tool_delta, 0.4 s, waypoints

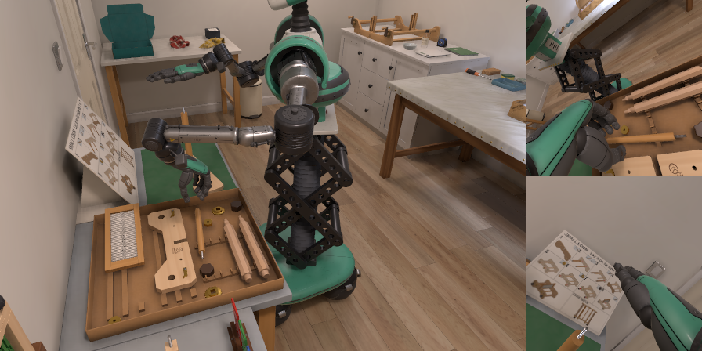R -315 471 1268, -45 88 -14, -84 -47 -27, 29, tips 56 104 74, 27 143 97, 5 153 102, -18 145 98, -39 121 88. L -191 598 822, -13 99 -7, -79 -15 -60, 27, tips 15 -26 124, 21 -68 125, 4 -68 126, -12 -69 121, -28 -71 109. Base. Camera 750, 0 54 84, 100 0 0

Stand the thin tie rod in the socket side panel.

R500500500t500500500i500500500m500500500r500500500l499502497 L518485553497503534501t500500500i500500500m500501499r500500500l500500500 B500500500
